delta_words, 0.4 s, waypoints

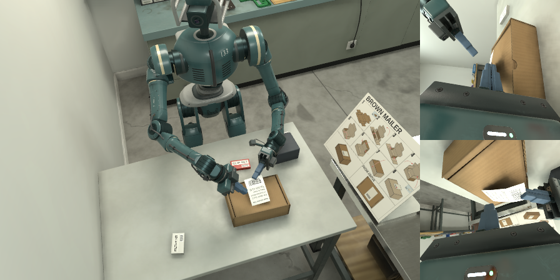R 48 1125 692, 66 75 -9, 14 0 99, 0. L 102 1162 781, -53 17 -83, 9 99 14, 0. Base. Camera 1284, -6 76 65, 100 8 0

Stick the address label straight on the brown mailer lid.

R right 60 down 38 near 11 ccw 1 open 2 L left 3 down 28 near 4 tipaway 0 close 1
